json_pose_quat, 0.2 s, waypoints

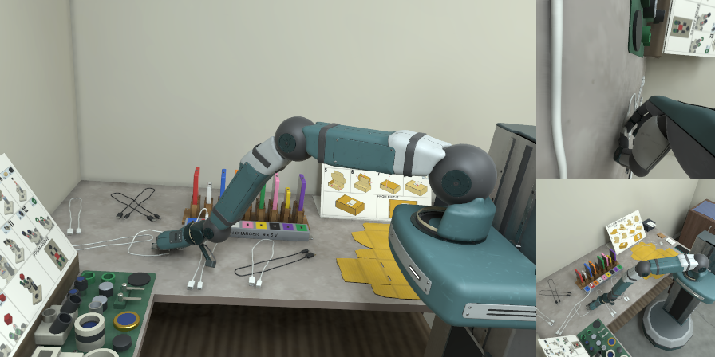R 647 -436 1, 15 -75 -64, 99 17 4, 1, tips 17 35 107, 18 59 109, 6 43 74. Base. Camera 481 743 707, -9 -93 -37, -99 5 10
{"arm": {"position": [0.647, -0.436, 0.001], "rotation": [0.334, 0.592, 0.687, -0.258], "gripper": 0.001, "thumb": [0.017, 0.035, 0.107], "index": [0.018, 0.059, 0.109], "middle": [0.006, 0.043, 0.074]}, "base": [0.000, 0.000, 0.000]}

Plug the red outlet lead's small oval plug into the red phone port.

{"arm": {"position": [0.647, -0.436, 0.000], "rotation": [0.333, 0.592, 0.686, -0.259], "gripper": 0.000, "thumb": [0.021, 0.055, 0.093], "index": [0.023, 0.040, 0.095], "middle": [0.006, 0.043, 0.071]}}
